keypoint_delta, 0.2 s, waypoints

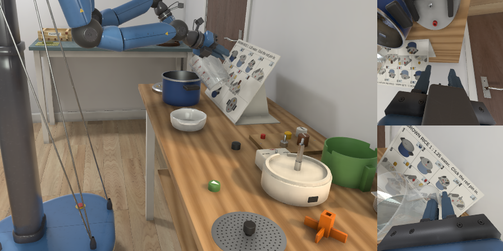R 153 244 1375, 82 41 39, 56 -67 -48, 13. L -20 247 1731, 61 79 -4, 7 0 100, 45. Base. Camera 488, 2 37 93, 100 -5 0

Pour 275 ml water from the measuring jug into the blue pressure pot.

R488504509516482487499497501 L499500500 B500500500
